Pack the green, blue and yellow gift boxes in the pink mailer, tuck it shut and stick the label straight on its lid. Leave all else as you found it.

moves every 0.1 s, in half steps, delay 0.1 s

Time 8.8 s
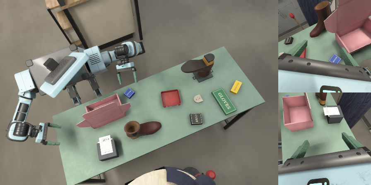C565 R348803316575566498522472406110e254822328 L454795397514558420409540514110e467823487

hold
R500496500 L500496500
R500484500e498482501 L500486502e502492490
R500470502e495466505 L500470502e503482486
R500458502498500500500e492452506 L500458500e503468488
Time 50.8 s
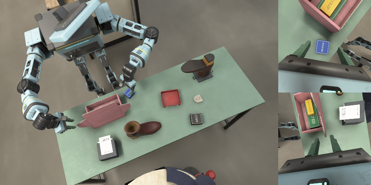C565 R372793330539590516539500408036e304763380 L447829401477594475427500568090e495781483

hold
R500502498
hold
hold
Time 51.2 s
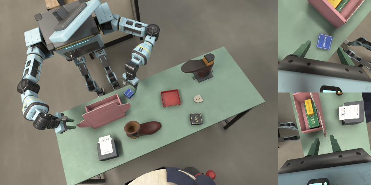C565 R372793330539591516539499408036e304763380 L450830404479594474424501565090e496781487

L497522497
L491546494
L490558491500502500500
L490558489
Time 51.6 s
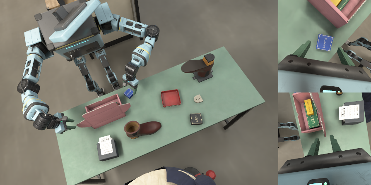C565 R372793330539591516539499408036e304763380 L449835403479594474424501565090e496783486

L492550492
L495536495
L499518498
hold
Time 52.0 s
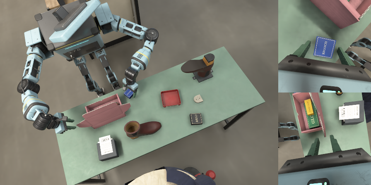C565 R372793330539591516539499408036e304763380 L448846401478594474425501566090e494787484

hold
L500500502500500500467
hold
L500500500
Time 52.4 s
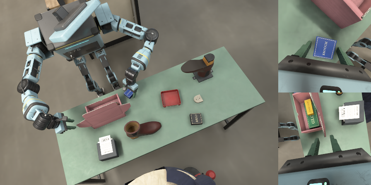C565 R372793330539591516539499408036e304763380 L447846401478594474425501566078e494788484

hold
hold
hold
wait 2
L500480500
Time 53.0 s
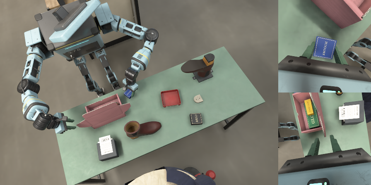C565 R372793330539591516539499408036e304763380 L448846401478594474425501566059e494788484

L499458498e503476495
L494436490500504500500
L486424482500508500500
L477418469500512500500
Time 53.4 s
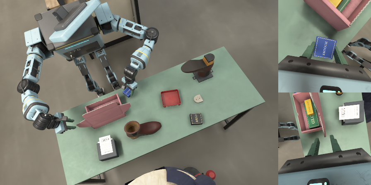C565 R372793330539591516539499408036e304763380 L447836400478594475426501567059e494784483

R500500500 L469418459502514500500
L460430453502516500500
L447446449500518500500
L431470447498518500500
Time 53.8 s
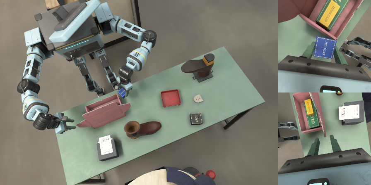C565 R372793330539591516539499408036e304763380 L439820391475594478434500575059e491778472

L421490447500518500500
L415502445500518500500
L413504445498516500500
L410506446498516500500e431494431
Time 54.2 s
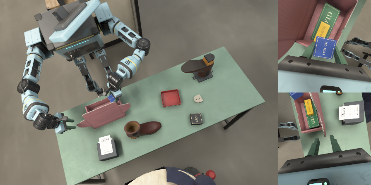C565 R372793330539591516539499408036e304763380 L422818379472594481445500583059e480777455

L410506446500518500500
L412506447500518500500
L416504448498516500500
L427504455498514500500
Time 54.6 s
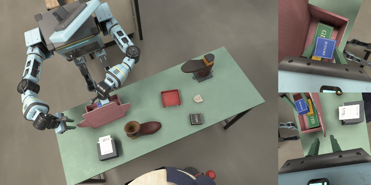C565 R372793330539591516539499408036e304763380 L403819367470594485456500590059e463777441

L443504465500512500500
L468502481
hold
L502500500
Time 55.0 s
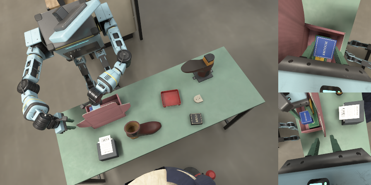C565 R372793330539591516539499408036e304763380 L393820360470595488462500593059e449776433

hold
L500504500
L502518499
L505534497
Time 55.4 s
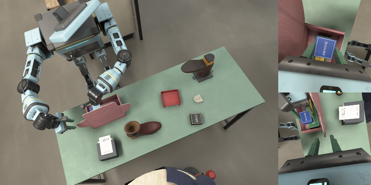C565 R372793330539591516539499408036e304763380 L393821361470594487462500593059e449776433

L505552497
L502564499
L500566500
L500558500
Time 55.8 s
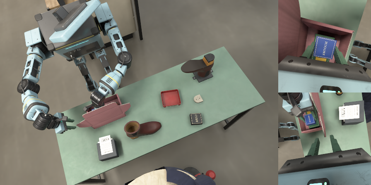C565 R372793330539591516539499408036e304763380 L394833360470594487462500593059e449781434

L500540500498498500500
L500526502
L500512500
hold
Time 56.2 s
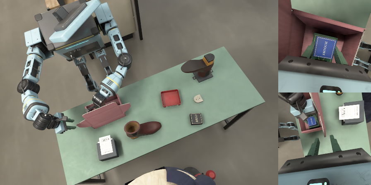C565 R372793330539591516539499408036e304763380 L394841360470594486461501592059e448786434

L500502500
L500504500500502500516
hold
L500502500500500500500
hold
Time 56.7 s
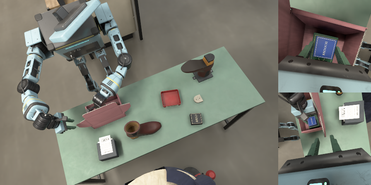C565 R372793330539591516539499408036e304763380 L394841360470594487462501593075e448787434

hold
hold
L500472500
L502440500
L505416503500500502500
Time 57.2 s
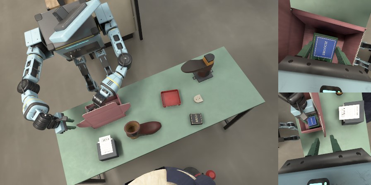C565 R372793330539591516539499408036e304763380 L394839360470594486462501592075e449786434

L512408511499500506461
L527408523495500513500
L545414534493500519500
L560426540492500525500
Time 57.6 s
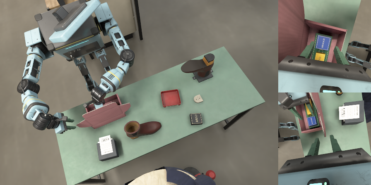C565 R372793330539591516539499408036e304763380 L396820363465593484462501592058e456778436

L568432540491500527500
L576438534491500527500
L584440526489502526500
L589444516489502526500
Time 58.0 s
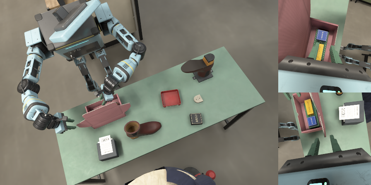C565 R372793330539591516539499408036e304763380 L411804371449583478461501592036e474778449

L589444506491500527500
L586442493491500529500
L584442478489500528500
L570440460489502526500
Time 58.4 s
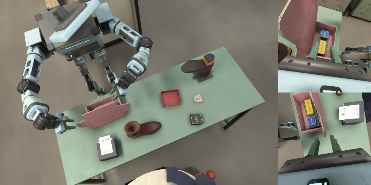C565 R372793330539591516539499408036e304763380 L430792373434569471461501592036e483780459

L556436444490500524500
L533442442493500521500
L519452449494500517500
L508474469496500509500
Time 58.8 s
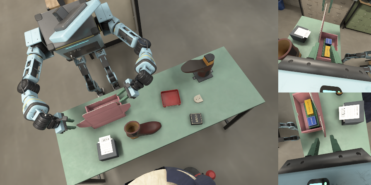C565 R372793330539591516539499408036e304763380 L443778363422553467462501592036e478775453

L501492490
hold
L500500500
R500502500
